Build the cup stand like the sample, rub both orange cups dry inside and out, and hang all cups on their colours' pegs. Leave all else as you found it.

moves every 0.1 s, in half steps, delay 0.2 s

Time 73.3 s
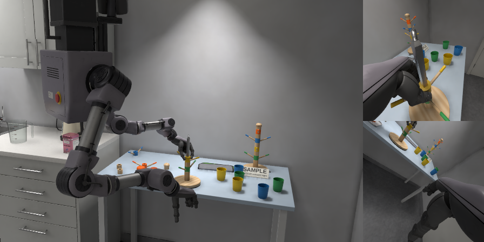C513 R505668550524597498559487579096t515488623i526605624m505606625r489540566l473537559e416609484 L508657689524589461415500447030t515476625i522431626m505430626r488457556l472460550e417600641

Lt500506500m500495500r500502508l500501505
Li500498500r500501506l500501504
Ll500501504
Lr500500502l500501503
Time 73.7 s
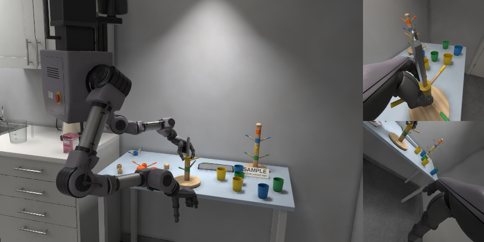C513 R505668550524597498559487579096t515488623i526605624m505606625r489540566l473537559e416609484 L508657688524589461415500447048t515485625i523422626m505422626r489460563l473461555e417600641

Ll500501502
L495496508r500500501
L487486520
L472480535500498500500
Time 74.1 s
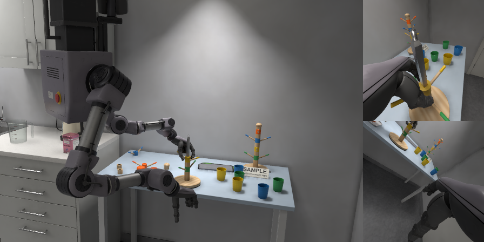C513 R505668550524597498559487579096t515488623i526605624m505606625r489540566l473537559e416609484 L508657689524589461415500447048t515485625i523422626m505422626r489460565l473462559e417600641

L456486546498496501500
L438502555497492502500
L422520563496490501500
L407534563496488501500
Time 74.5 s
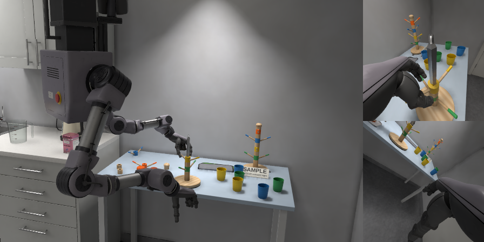C513 R505668550524597498559487579096t515488623i526605624m505606625r489540566l473537559e416609484 L501655696525589461417499445048t515485625i523422626m505422626r489460566l473462559e411603646

L397542565496486501500
L393544563496484501500
L391542564496484501500
L386538563497484502500
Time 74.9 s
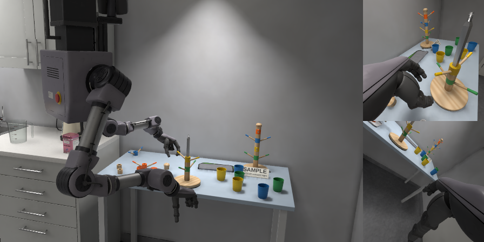C513 R504668550524597498559487579096t515488623i526605624m505606625r489540566l473537559e416609484 L482662709528588461422497438048t515485625i523422626m505422626r489460566l473462559e397607652

L382532560498482501500
L384526556498482501500
L381522556499482503500
L380516554499482503500
